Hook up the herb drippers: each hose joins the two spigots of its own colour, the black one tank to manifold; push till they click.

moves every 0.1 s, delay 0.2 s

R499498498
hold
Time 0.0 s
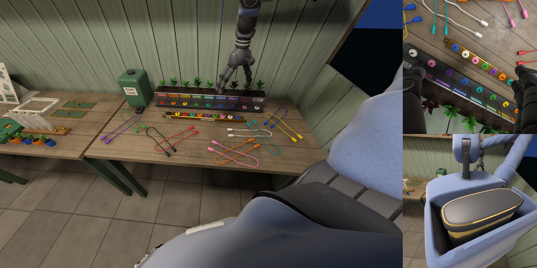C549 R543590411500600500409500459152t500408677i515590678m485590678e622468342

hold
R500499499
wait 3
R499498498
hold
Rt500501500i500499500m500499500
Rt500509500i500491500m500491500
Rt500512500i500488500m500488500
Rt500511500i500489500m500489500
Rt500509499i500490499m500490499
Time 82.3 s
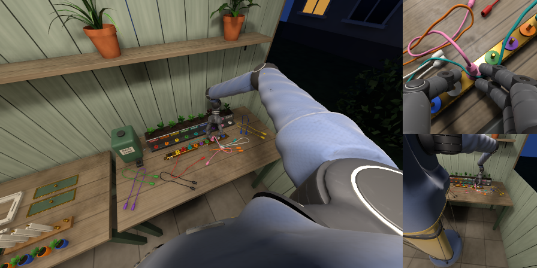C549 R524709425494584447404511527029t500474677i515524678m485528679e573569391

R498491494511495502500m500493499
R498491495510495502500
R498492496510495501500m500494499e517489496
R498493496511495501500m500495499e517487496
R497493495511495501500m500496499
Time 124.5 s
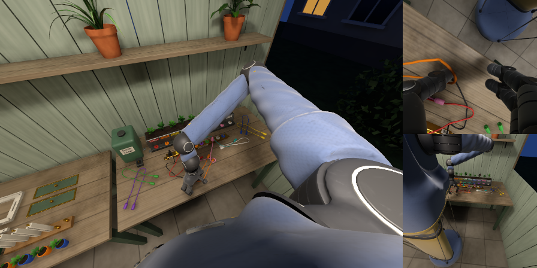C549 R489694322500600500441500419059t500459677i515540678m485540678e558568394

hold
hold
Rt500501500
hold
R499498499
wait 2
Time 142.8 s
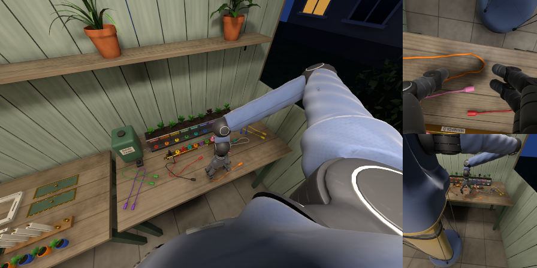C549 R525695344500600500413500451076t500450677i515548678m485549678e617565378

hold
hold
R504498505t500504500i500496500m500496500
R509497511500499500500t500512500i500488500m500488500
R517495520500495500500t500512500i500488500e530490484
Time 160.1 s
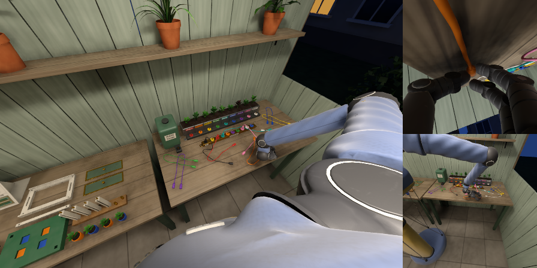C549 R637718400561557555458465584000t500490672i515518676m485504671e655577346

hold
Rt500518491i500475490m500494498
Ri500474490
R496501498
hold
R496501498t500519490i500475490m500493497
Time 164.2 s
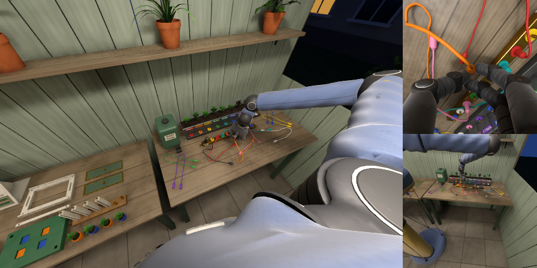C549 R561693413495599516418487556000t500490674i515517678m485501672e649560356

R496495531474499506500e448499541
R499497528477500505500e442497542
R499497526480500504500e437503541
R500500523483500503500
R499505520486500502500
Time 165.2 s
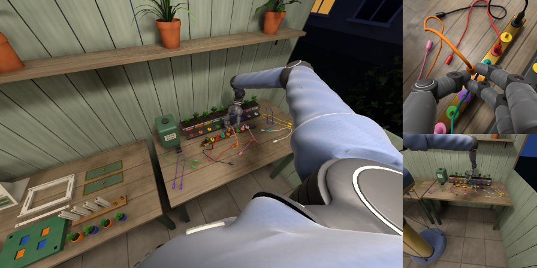C549 R558697438480583449416512553000t500491674i515517679m485501672e592568387

R501506498t500511495i500482494m500500501
Rt500509496i500484494m500502501
hold
Ri500483494m500500501
hold
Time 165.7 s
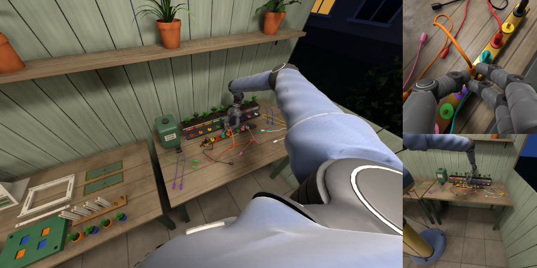C549 R558702440480583449416512553000t500490675i515518679m485503674e589570388

hold
R501499497
R502499497
hold
hold
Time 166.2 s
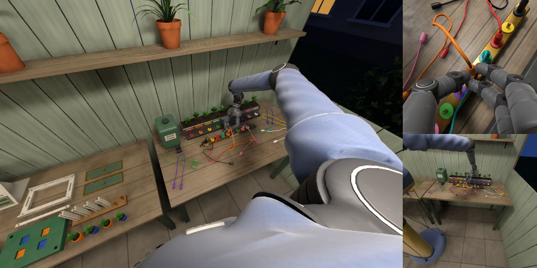C549 R558702440480584449416512553000t500490675i515518679m485503675e589570388

hold
R499502498498498501500
R498504500497497503500t500514494i500481493m500497498e457519509
R496504501t500518491i500477491m500494496e465515507
R498504499t500522488i500474489m500491495e480511503
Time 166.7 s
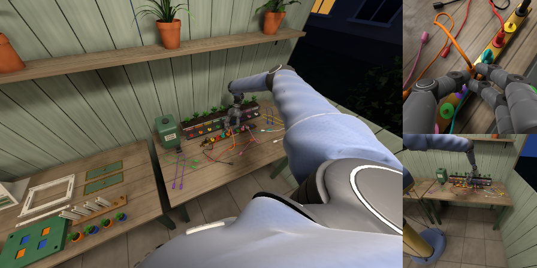C549 R558704441479582446414511551000t500490675i515518679m485503675e582572390

R500504496500500500500t500521489e485510502
R500504495t500515492i500478491m500496498
R500505496t500514493i500480492m500498499
R499506496
R499507496t500517491i500477491m500495498
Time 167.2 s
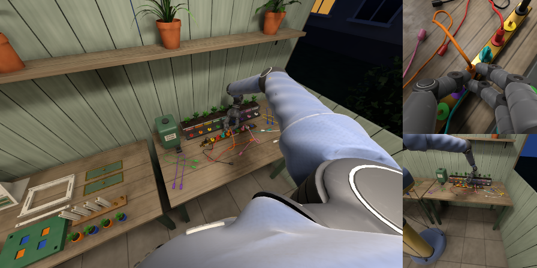C549 R558707441479581446414511550000t500491675i515518679m485502674e579575390

R499509496t500521489i500474489m500492496
R499511496t500524486i500471487m500489494
R499513495t500527484i500468486m500487493
R499512494t500530481i500466484m500485491
R499510495t500531480i500465483m500484491
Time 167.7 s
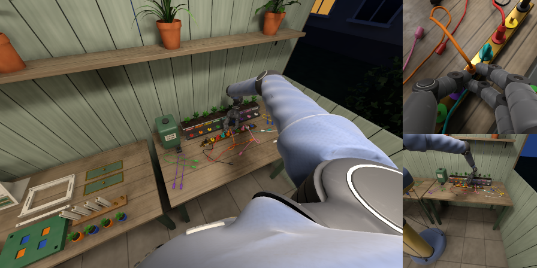C549 R558709442478581445414511550000t500492674i515517679m485501673e576578391

R499509495
hold
hold
R500505496t500527483i500468485m500487493
R500502497t500511494i500483493m500501500
R500500497t500491501i500500498m500517504
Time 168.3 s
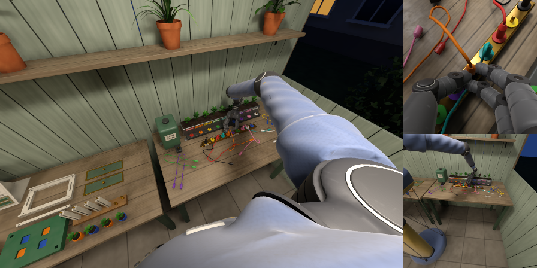C549 R558710442478581445414511550000t500492674i515517679m485500673e576579391

R500499497t500484502i500506499m500523505
Rt500482503i500507499m500525506
R500498496i500507500m500524506
R499498496t500496501i500506501m500516504
R499496497t500497500i500508500m500506500
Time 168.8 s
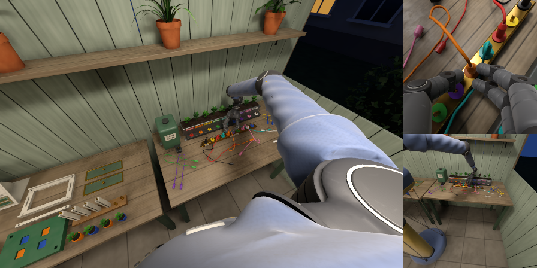C549 R558710441479581446414511550026t500474677i515522677m485523678e577577390

R500491500t500497500i500509500m500501499
R503486503501500500500i500509500m500499499
R504480505505500498500i500507501
R505475506510500496500i500504501e540470495
R506472504513500495500i500498501e551464490
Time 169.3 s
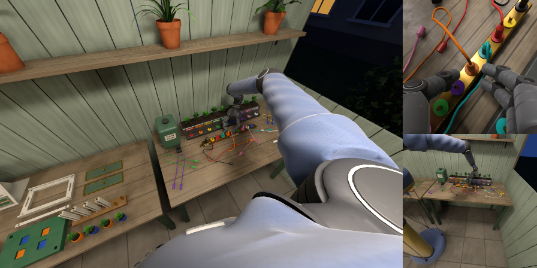C549 R559704444480583448414510550037t500471677i515532678m485529678e582572389

R504470501514500494500i500496500
R502468500515500494500i500495500
R499466497518497494500
R496464492520493494500
R490467485519489495500
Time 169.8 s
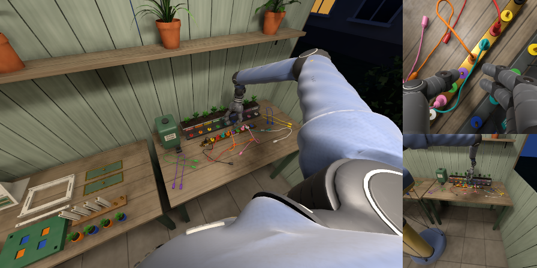C549 R561689446491596474414505551036t500471677i515529678m485529678e612552380

R483475478517485495500
R475484473512480497500
R467491468506475499500
R460498462501470500500
R454502457499465500500e483497510
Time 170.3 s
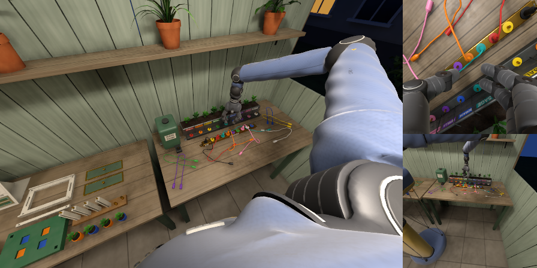C549 R551677435500600501402500521035t500471677i515528678m485529678e626543373

R452504454499463500500e482506511
R451504454499462500500e483513511
R452504454499463500500e475508514
R451504454499463500500e469501516
R450505455499463501500e466500516
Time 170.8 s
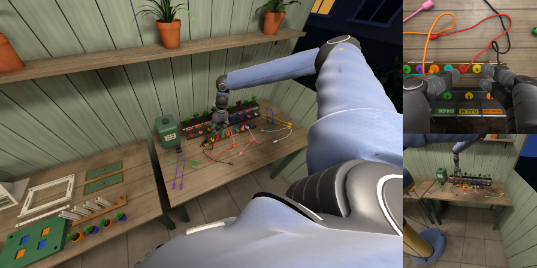C549 R525680410501600501412501452035t500471677i515528678m485529678e615545379

R451508455499463501500e463502516
R453513456499463500500e458507517
R457522458499464500500e455513516
R463531465499469500500e456519514
R471536472499478500500
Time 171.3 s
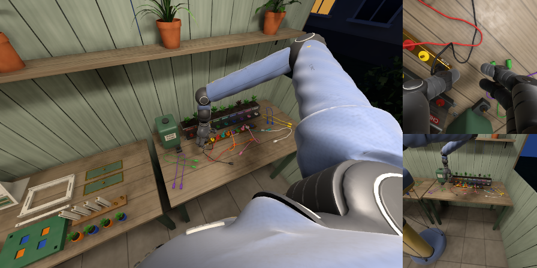C549 R500686386501600501465501406035t500471677i515528678m485529678e591545389

R479535479500487501500
R487532486500495501500e481524503
R491524490500499501500e488517502
R494516493
R497508495
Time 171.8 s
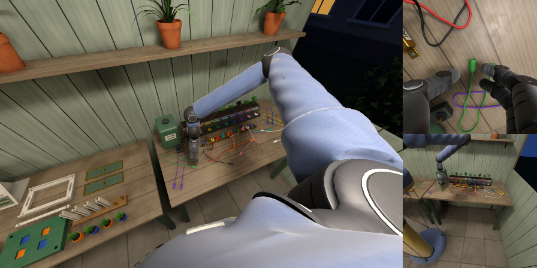C549 R489706376501600500488500401035t500471677i515528678m485529678e575558392

R498501498
hold
hold
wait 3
R499498500
R499498501
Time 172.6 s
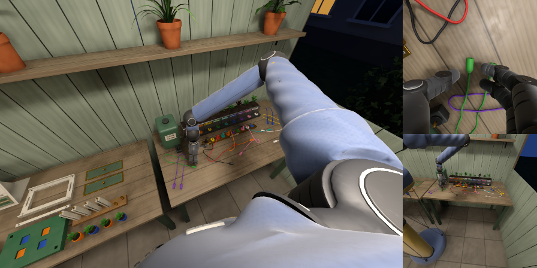C549 R488708375500600500488500401035t500471677i515528678m485529678e575560393

hold
hold
R500499498
R501502498
R501506498
R502511499
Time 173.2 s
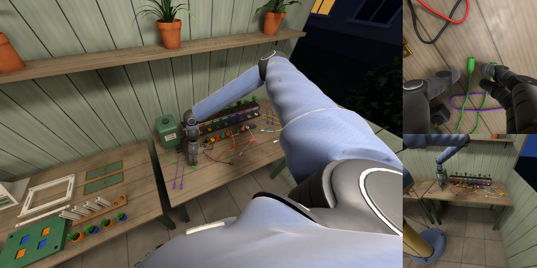C549 R488708376500600500488500401035t500471677i515528678m485529678e575560393

R503516499
R502517498
R500514498
R500509498
R500505499e505511498
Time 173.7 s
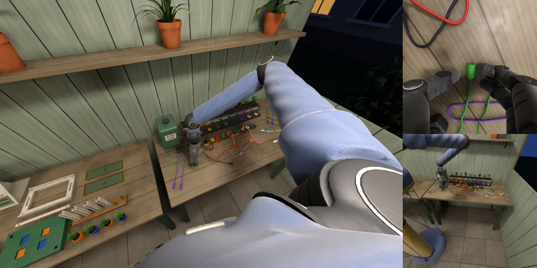C549 R489716376500600500488500401035t500471677i515528678m485529678e574566392

R500502499
Rt500504500i500496500m500496500
Rt500505500i500495500
Ri500495500m500495500
Rt500506500i500495500m500495500
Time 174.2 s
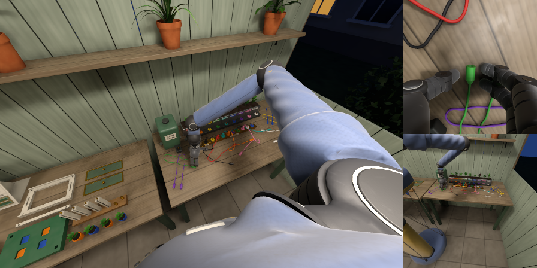C549 R489718376500600500488500401033t500471677i515527678m485527678e575568392

Rt500506500i500495500
Ri500495500m500496500
Rt500506500i500495500m500495500
Rt500506499i500495500
Rt500506499i500495500m500495500
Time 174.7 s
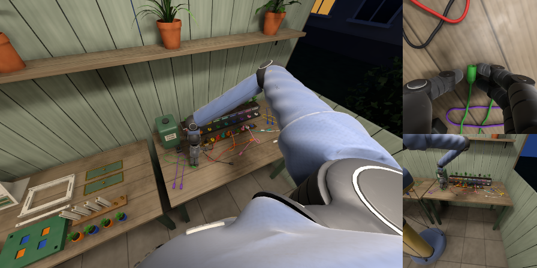C549 R489718376500600501488501401021t500477677i515520678m485521678e575568392

Rt500506500i500495500m500495500
Rt500501500i500499500
Rt500499500m500495500
Rt500506498i500495498m500496499
Rt500517493i500487495m500489495
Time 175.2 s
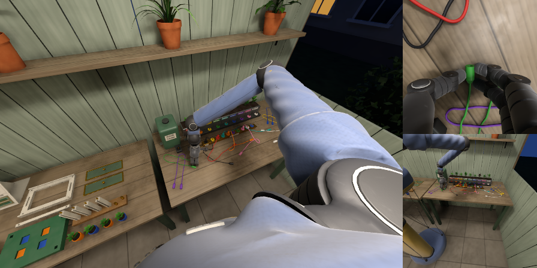C549 R489718376500600500488500401012t500482677i515516679m485516678e575568392

Rt500527487i500479491m500482492
Rt500528485i500478490m500480490
Rt500527486
R500500498
Rm500480491
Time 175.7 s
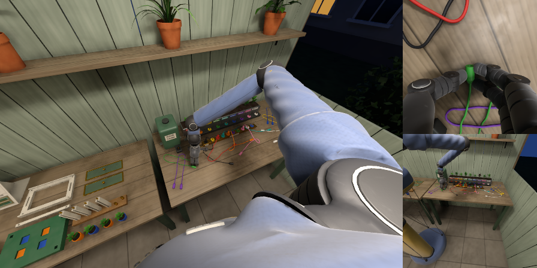C549 R489718376500600500488500401007t500484676i515514678m485514677e575568392

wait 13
R504494496
R509486495
R515474493t500522490i500482493m500484493
R521464491t500518492i500485494m500486494
R529459490t500520491i500484493m500485494e537472493
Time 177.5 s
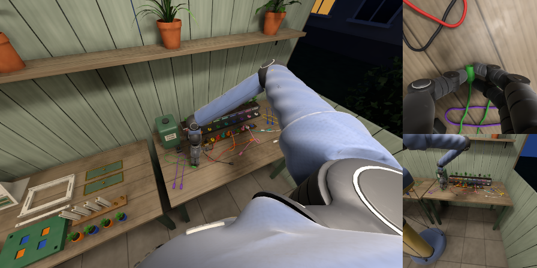C549 R492714374500600500488500401007t500484676i515514678m485514677e581565391

R536459490t500523489i500481492m500483492
R544467491t500525487i500479491m500481491
R551477493t500526486i500478490m500480490
R556488496499496499500e560492474
R558495498499491499500m500480491e560495470
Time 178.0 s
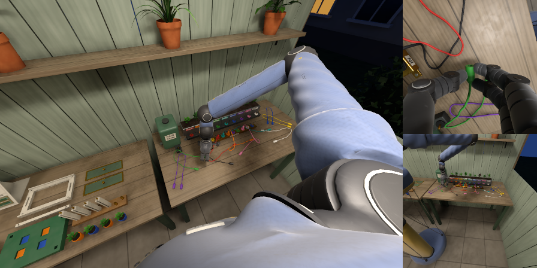C549 R512695370500600501488501401007t500484676i515514678m485514678e607552384

R557499498500486500500e560498466
R557500498500482500500e559499462
R559499498500480499500e557500459
R557499498500479499500e554502456
R558500498500479499500e553504452
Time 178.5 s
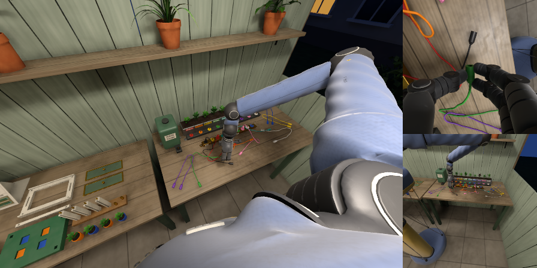C549 R544693370499600500512500401007t500485675i515514678m485514677e639550364

R558499499500479499500e551506449
R558499499500479500500e549507444
R557500498500480500500e544509443
R558500498500480499500
R557501500500479499500
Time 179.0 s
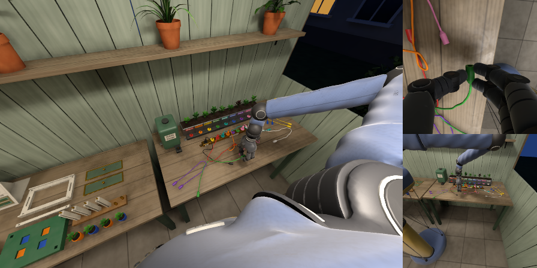C549 R576694371499600500550500413007t500485675i515514678m485514677e667554335

R554508507500479499500
R551515514500479499500
R543523522500479499500
R537530529501480499500
R530531531501484499500
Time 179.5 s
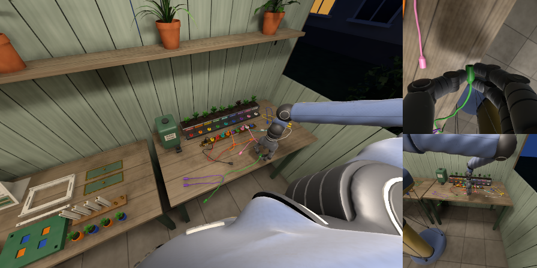C549 R606699376499600499580500439007t500485675i515514678m485514677e677559317

R526528529501487500500
R521522525501492500500
R517516520
R512510514501499499500
R507505509
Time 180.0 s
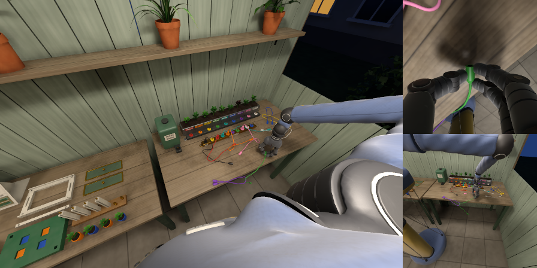C549 R621715392500600499592500460007t500485675i515514678m485514677e672558326

R503501504t500524488i500480491m500481492
Rt500519492i500484494m500486494
Rt500518492
hold
R500499499
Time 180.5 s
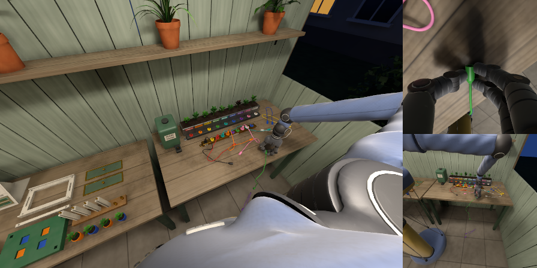C549 R624718395500600500592500461008t500484676i515515678m485514678e670558328

hold
Ri500485493
Rt500513494i500489495m500491496
Rt500500498i500501498m500502499e499504499
Rt500489501i500511500m500512500
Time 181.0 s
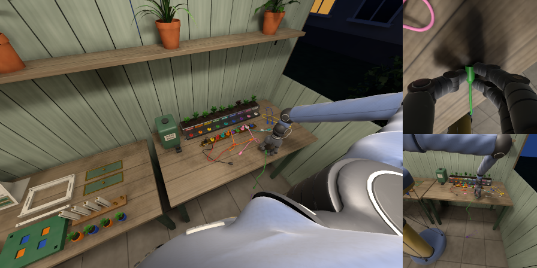C549 R624718396500600500592500461008t500484676i515515678m485514678e670558328

Rt500486501i500513500m500513500
Rt500486502i500513501m500513501
Ri500506501m500506501
Ri500502500
Rt500497500
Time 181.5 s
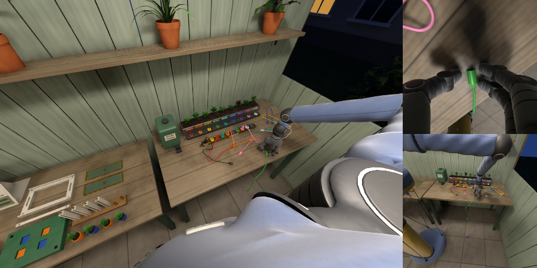C549 R624718396500600500592500461034t500471676i515528678m485528678e671559328

Rm500499500
hold
R499498499
Rt500498500
Rt500505499i500496499m500496499e499503500
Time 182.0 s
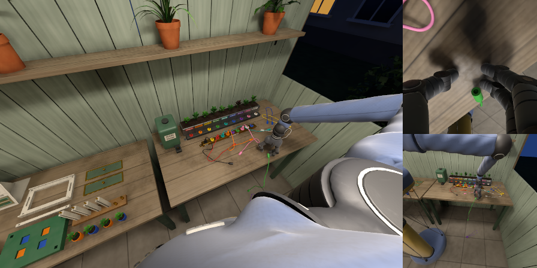C549 R624718396500600500592500461037t500468676i515528678m485528678e671559328

R499498498t500511497i500493498m500492497
R500495498t500501500i500499500m500499500
R500489499t500498501i500503501m500503501
R499482498t500496502
R499475498
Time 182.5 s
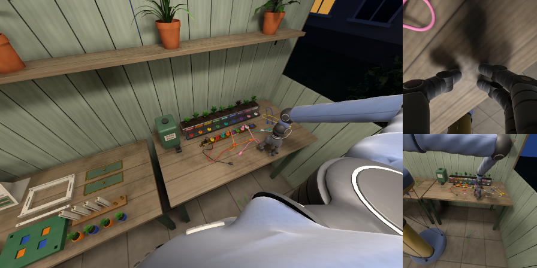C549 R624717396500600500592500461029t500473675i515524677m485524677e672560326

R499473499
R499476499
R499483499
R499489499
R499493499
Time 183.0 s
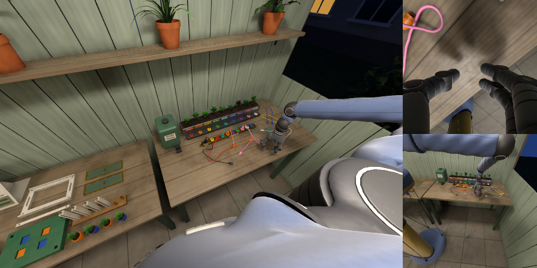C549 R624705396500600501592500461035t500471677i515528678m485528678e675558320

hold
hold
Rt500503500i500498500m500497500
Rt500503499m500498499
Rt500511497i500492498m500491498
Rt500501500i500499500m500499500
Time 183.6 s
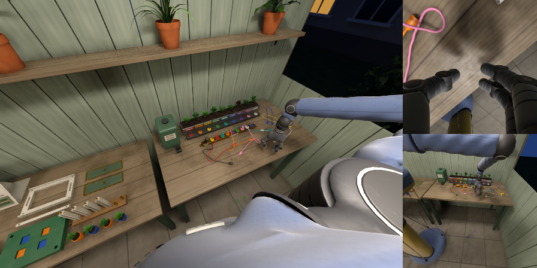C549 R624703395500600500592500461032t500472677i515527678m485526678e675558320

Rt500510497i500492498m500492498
Rt500498502i500501501m500501501
Rt500504499i500497499m500497499
Rt500495502i500502501m500503501
hold
hold
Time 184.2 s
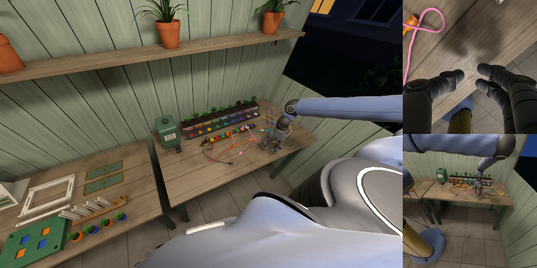C549 R624703395500600500592500461020t500479675i515521677m485521677e675558320

B499500500
B494497500
B486493500
R501498498 B478489501
B471485501
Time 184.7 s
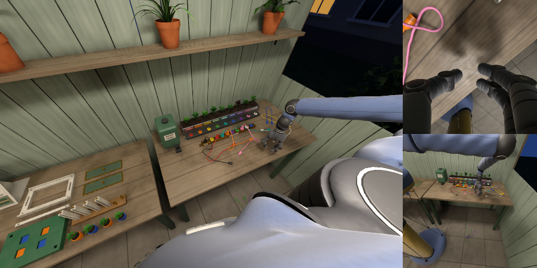C549 R625703395501600500592499461025t500475677i515523678m485523678e677558318

B464481501
B458478500
B452476500
B447474501
B444471501
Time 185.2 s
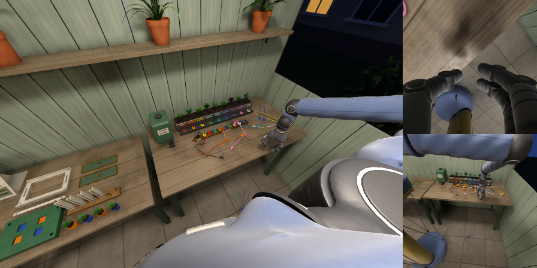C549 R625703395500600500592500461025t500475677i515523678m485523678e676558319

B441469501
B439469501
B439469501
B440470500
B442471500
